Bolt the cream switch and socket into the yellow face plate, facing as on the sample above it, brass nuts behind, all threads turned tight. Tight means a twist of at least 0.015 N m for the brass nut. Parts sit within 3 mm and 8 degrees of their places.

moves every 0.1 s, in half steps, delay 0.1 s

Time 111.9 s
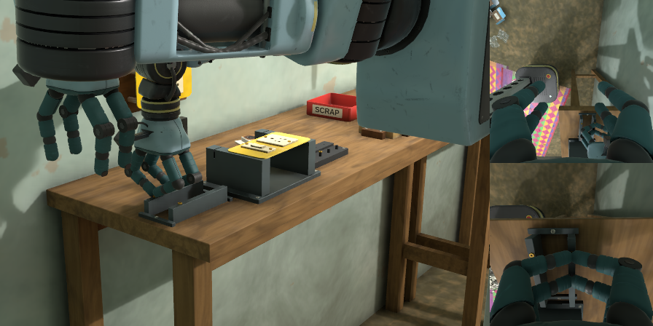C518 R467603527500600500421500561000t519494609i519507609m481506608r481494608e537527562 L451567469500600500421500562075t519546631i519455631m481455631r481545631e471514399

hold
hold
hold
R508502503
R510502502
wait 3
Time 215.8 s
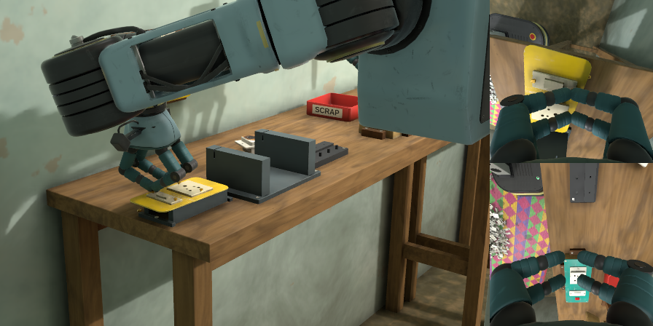C518 R564573621500600500421500561014t519485609i519515609m481515609r481485610e636518591 L467600526512599505424506564000t519505609i519493609m481494609r481506609e462540451

L517502479503660501500
L510502478504660500500i500502498
L505500476506660499500
L499500477508660499500
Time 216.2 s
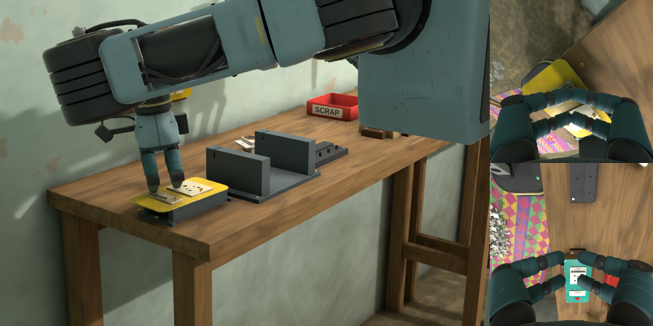C518 R564573621500600500421500561014t519485609i519515609m481515609r481485610e636518591 L469600522511599495513503599000t519506609i519493609m481494609r481506609e462538452

L494502476509660496500
L489502479508660494500t500500499
L484502483508660492500
L482502488505660491500
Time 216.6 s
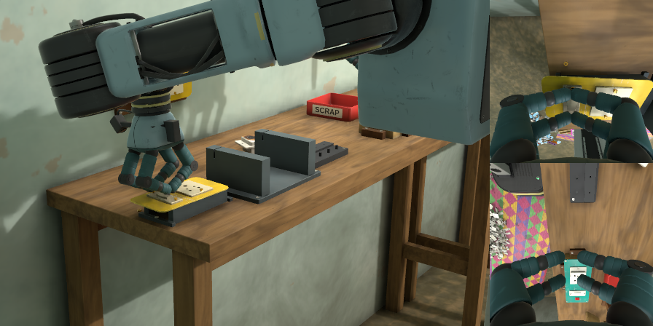C518 R564573621500600500421500561014t519485609i519515609m481515609r481485610e636518591 L466600519508599491585498553000t519506608i519493608m481494609r481506609e461536451

L480500494503660492500r500499499
L478500499501660493500m500501498e493476494
L477500503499662494500e494478496
L478500510498662496500
